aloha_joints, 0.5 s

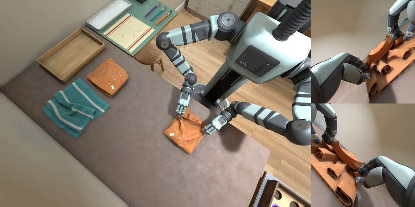R joints 73 48 40 128 -77 41 -131, 458 -131 816, 58 27 -77, 77 13 63, 13, tips 13 26 104, 18 52 105, 3 52 105, -10 52 102. L joints 97 9 43 126 31 94 -8, 451 16 816, 58 -23 -78, -79 11 -61, 13, tips 13 -27 104, 17 -52 105, 3 -52 105, -11 -52 102. Torso joints 664. Base. Camera 784 -131 1616, -33 -18 -93, -61 79 7
[1.701, 0.163, 0.748, 2.200, 0.548, 1.636, -0.133, 0.16, 0.013, -0.027, 0.104, 0.017, -0.052, 0.105, 0.003, -0.052, 0.105, -0.011, -0.052, 0.102, 1.266, 0.840, 0.696, 2.243, -1.350, 0.719, -2.285, 0.17, 0.013, 0.026, 0.104, 0.018, 0.052, 0.105, 0.003, 0.052, 0.105, -0.010, 0.052, 0.102, 0.664, 0.000, 0.000, 0.000]

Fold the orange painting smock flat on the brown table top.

[1.704, 0.167, 0.751, 2.203, 0.549, 1.634, -0.137, 0.25, 0.013, -0.023, 0.104, 0.017, -0.056, 0.105, 0.003, -0.056, 0.105, -0.011, -0.056, 0.102, 1.204, 0.880, 0.791, 2.246, -1.286, 0.707, -2.298, 0.24, 0.013, 0.023, 0.104, 0.018, 0.055, 0.105, 0.003, 0.055, 0.105, -0.010, 0.056, 0.102, 0.665, 0.000, 0.000, 0.000]
